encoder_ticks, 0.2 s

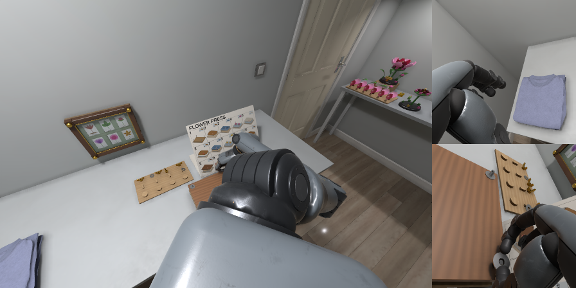R joints -41 32 35 99 82 -62 -66, 211 -575 74, -1 0 -100, 94 33 -1, 7, tips 17 29 108, 25 60 109, 6 45 65, -13 42 58. L joints 67 74 -29 132 78 -101 68, 497 162 578, 0 0 -100, -100 0 0, 96, tips 17 13 122, 29 -106 123, 6 -107 125, -18 -107 121. Torso joints 814. Base. Head -70 45. Camera 79 -77 772, 25 -67 -70, -94 -35 0
1583,2409,2441,3170,2980,1337,1298,7,17,29,108,25,60,109,6,45,65,-13,42,58,2814,2886,1718,3549,2939,902,2817,96,17,13,122,29,-106,123,6,-107,125,-18,-107,121,814,0,0,2048,1255,2555

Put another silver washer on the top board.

1587,2408,2437,3162,2979,1340,1292,0,18,32,106,25,56,108,6,45,65,-13,41,59,2814,2886,1718,3549,2939,902,2816,96,17,13,122,29,-106,123,6,-107,125,-18,-107,121,814,0,0,2048,1256,2555
